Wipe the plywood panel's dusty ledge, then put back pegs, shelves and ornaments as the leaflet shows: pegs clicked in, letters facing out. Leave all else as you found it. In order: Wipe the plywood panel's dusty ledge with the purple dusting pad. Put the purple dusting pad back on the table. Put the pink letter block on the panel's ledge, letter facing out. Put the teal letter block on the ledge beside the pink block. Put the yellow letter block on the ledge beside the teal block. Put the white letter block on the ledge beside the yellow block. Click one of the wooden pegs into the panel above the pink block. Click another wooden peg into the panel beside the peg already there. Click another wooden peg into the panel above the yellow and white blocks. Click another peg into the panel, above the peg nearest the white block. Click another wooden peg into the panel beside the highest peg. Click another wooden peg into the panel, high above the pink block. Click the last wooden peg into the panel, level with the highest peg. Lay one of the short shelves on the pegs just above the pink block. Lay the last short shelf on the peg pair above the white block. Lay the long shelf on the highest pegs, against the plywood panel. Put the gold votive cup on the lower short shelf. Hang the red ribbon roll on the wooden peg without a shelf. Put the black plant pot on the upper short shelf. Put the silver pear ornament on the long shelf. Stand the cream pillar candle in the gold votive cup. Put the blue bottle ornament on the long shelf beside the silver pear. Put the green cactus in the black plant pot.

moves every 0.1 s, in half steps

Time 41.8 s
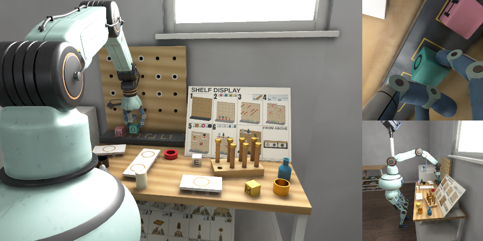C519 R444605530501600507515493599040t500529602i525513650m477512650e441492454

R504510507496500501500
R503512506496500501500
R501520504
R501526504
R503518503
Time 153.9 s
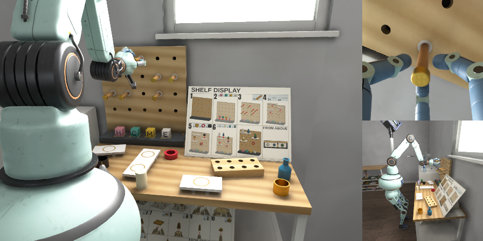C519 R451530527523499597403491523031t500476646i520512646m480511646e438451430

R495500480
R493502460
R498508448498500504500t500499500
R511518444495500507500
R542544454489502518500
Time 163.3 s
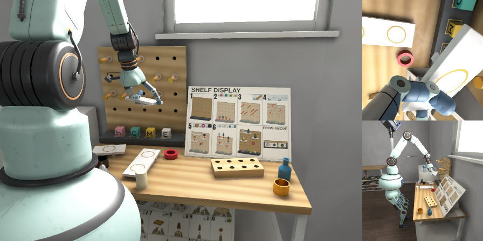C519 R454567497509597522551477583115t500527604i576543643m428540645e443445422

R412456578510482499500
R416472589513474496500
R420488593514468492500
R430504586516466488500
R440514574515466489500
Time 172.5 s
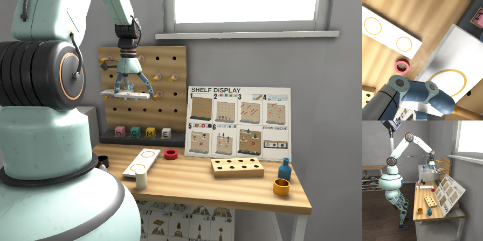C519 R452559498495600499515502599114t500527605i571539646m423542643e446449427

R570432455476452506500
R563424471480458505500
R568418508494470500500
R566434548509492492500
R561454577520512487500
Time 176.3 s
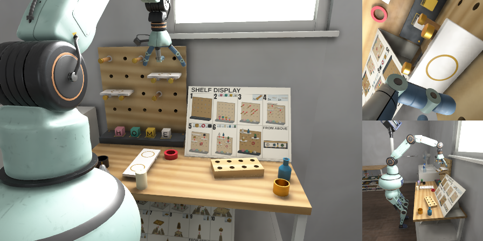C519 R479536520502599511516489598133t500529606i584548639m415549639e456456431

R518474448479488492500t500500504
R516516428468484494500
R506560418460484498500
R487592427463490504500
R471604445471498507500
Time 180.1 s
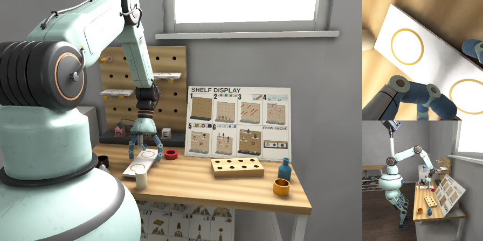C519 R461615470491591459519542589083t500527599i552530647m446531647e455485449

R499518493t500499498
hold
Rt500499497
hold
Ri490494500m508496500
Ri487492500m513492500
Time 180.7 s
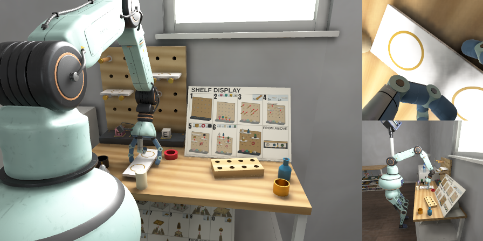C519 R460617469491591460519541589079t500526596i550529646m449529646e456486450

Rt500500501i487493500m513493500
Rt500501501i488493500m511494500
Ri487494499m513494499
Rt500501502m513495499
Ri488498499m513497499
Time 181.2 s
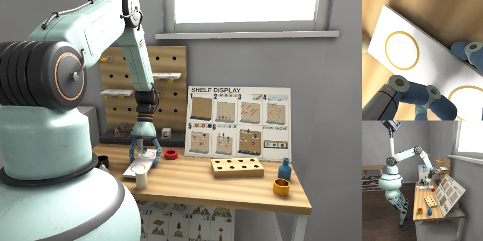C519 R460617469491591460519541589067t500527598i543521647m456522647e456486450

Rt500501502
Rt500501502
Rt500501502
hold
hold
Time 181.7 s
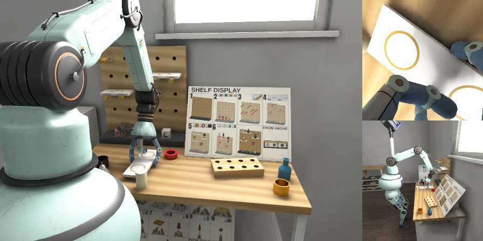C519 R460617469491591460519541589068t500528601i543521647m456522647e456486450

R500480500
R500458500
R497442503501504499500
R493428510500510497500
R482414530499526499500
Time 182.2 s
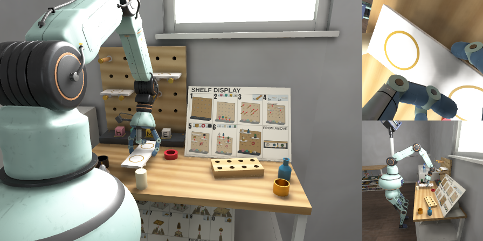C519 R460606470491591461522540589068t500528601i543521647m456522647e454477446

R470400550497542500500
R462398556494546500500
R458394558493548501500
R457396553493546504500
R456394549493544507500
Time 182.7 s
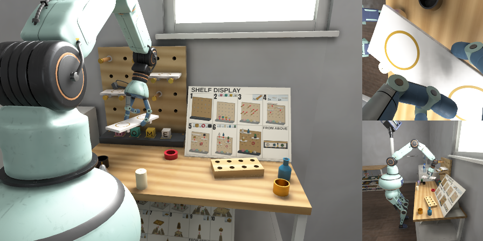C519 R449578485475590464556544570068t500529601i543522647m456522647e452467441

R453390543491540508500
R455388539491538511500
R456386535491536511500
R462386532491534508500
R470384530490534504500
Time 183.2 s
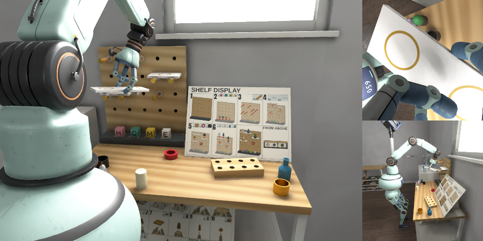C519 R437547495457585469573552543068t500529601i543522647m456522647e450459436

R483382529489536497500
R504384534489544485500
R520392542491552476500
R512414563500554476500
R492440583511550482500
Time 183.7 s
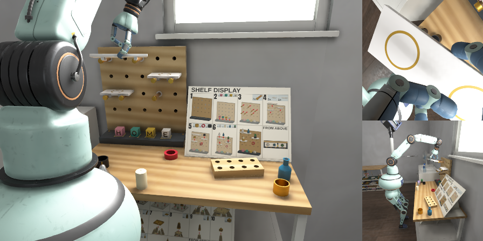C519 R437518507460590483591542504068t500528601i543522647m456522647e449455433

R471474595517542492500
R457500594521530499500
R463512578520518504500
R477514551514510503500
R489512526508506500500
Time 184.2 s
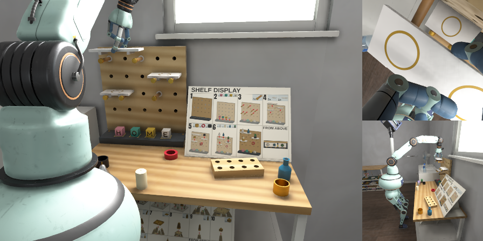C519 R429516529460592506591540487068t500529601i543522647m456522647e445463439

hold
hold
R500500500501500501500
hold
hold
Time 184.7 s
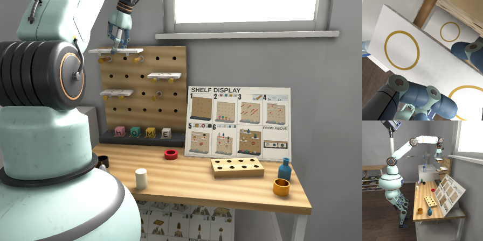C519 R429517530460591508590541487068t500529601i543522647m456522647e445462439

R504512502
R508526503500500497500
R508532506
R504530504
R500518503
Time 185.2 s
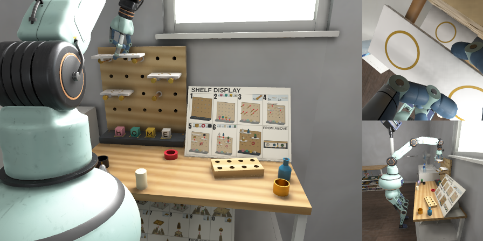C519 R430523531461592508591540487068t500529601i543522647m456522647e446464440

hold
R500500500
hold
Rt500500502i506504500m496503500
Ri510506500m493504500
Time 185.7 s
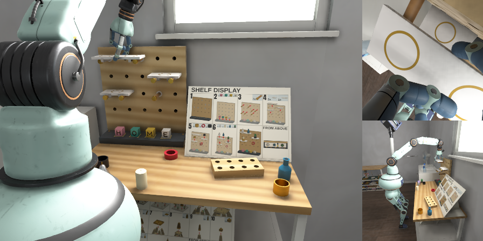C519 R430524531461592508591540487071t500528602i545523647m455523647e446464440

Rt500500501i513508499m490506500
Ri507504499m494504500
Ri498500500m501501500
Ri494499500m505500500
Ri494499500
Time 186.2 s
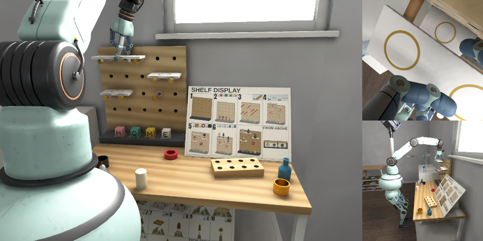C519 R430524531461592508591540487078t500528602i550527647m451527647e446464440

Rt500500499
Ri498500500
hold
hold
Rt500500501
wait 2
R500500500503500500500
R500498497507500499500
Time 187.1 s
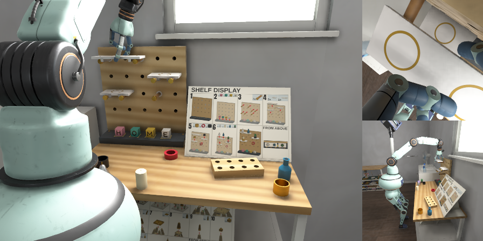C519 R430524531461592510591540488076t500529602i548527647m452527647e446463439

R500496497510500499500
R499496496510500499500
R500496497511500498500
R500494497511500498500
R499496496511500498500
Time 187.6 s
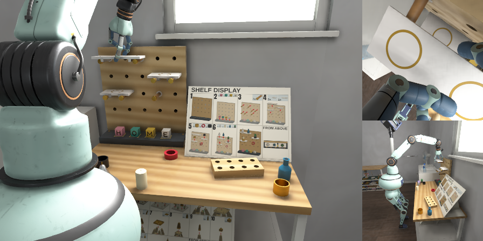C519 R430522531462591519591540492076t500529602i548527647m452527647e445456434

R499496496513500499500
R500494497513500499500
R500494497514500498500
R499494496514500498500
R499494496513500496500
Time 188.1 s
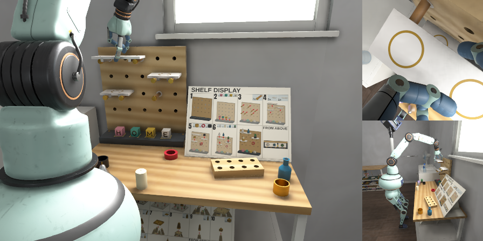C519 R430521530464588530592539497076t500529602i548527647m452527647e444449427

R499494496514500498500
R499496496514500498500
R502496496514500498500
R499494496517500498500
R499494496517500498500
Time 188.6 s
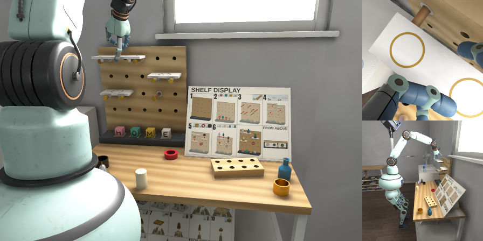C519 R430519529465584543593537503076t500529602i548527647m452527647e444443420

R499496496516500496500m501500499
R500496497517500498500
R500496497519500497500
R500494497519500497500m502501500
R501494499517500498500
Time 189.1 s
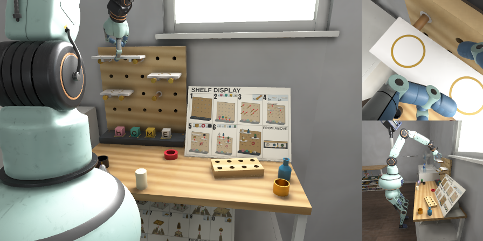C519 R429518529467576556594533509076t500529602i548527647m453527646e443439414

R501496501517500498500m503501500
R501498501514500498500
R500498503513498496500m504500501
R500498503513498496500m503499501
R500498503511500498500m503498501
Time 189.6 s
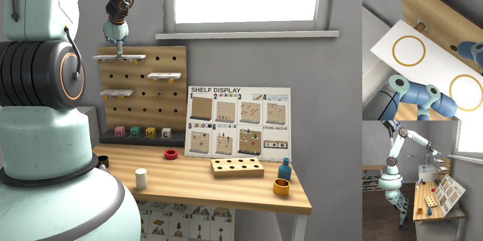C519 R430517529469570565595529514075t500529602i548527647m455528647e443437411

R501498501510500499500m501498501
R501498501510500499500m499498500
R501500504510500499500m497499499
R500500506510500499500m496500498
R501500507510500499500m497502498
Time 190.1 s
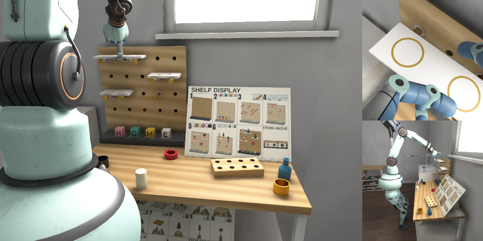C519 R430517531469564571595527517076t500528603i548527647m451525646e443436409

R501498507510500499500m498504499
R501498507507500499500m501505500
R500500506507500499500m504505501
R501500504507500499500m507503502
R501500504507500499500m508500502
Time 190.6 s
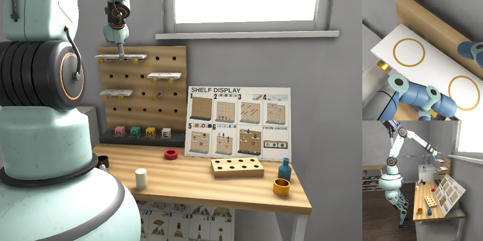C519 R430516532470559575595525518077t500529602i548527647m454531647e442436410

R501498504m507496502
Rm504492501
Rm501490500
Rm498490498
Rm495495497
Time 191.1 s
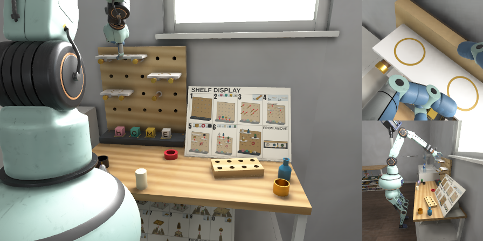C519 R430516533470558576595524519073t500529602i548527647m455520647e443436410

R500498497m494501497
R498492483m497507499
R496484469m500507501
R493472463m502505501
R499466463501500499500m502502501
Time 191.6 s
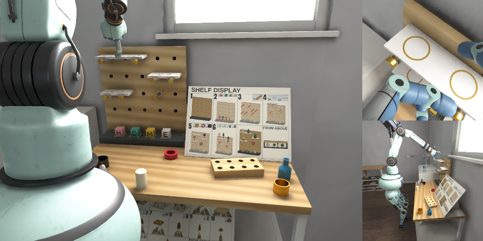C519 R429511526470557576595524519076t500528603i548527647m452527646e442433404

R524486467497506494500
R556514473492510486500
R583542484488514481500
R599562490488518478500
R606570492490518477500
